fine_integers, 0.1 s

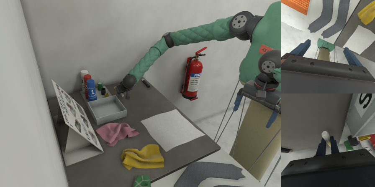R 652 -678 41, 0 -64 -77, 100 0 0, 16. L 519 167 384, 0 0 -100, 18 -98 0, 110. Base. Camera 1175 442 838, -44 -71 -55, -86 51 3
65199,-67820,4124,18212,18177,-6618,1578,51899,16749,38409,-31267,-2777,-18,11000,0,0,0

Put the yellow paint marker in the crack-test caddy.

65529,-68015,7715,18703,18233,-6094,927,51871,16783,38414,-31276,-2778,-19,11000,-2,2,1
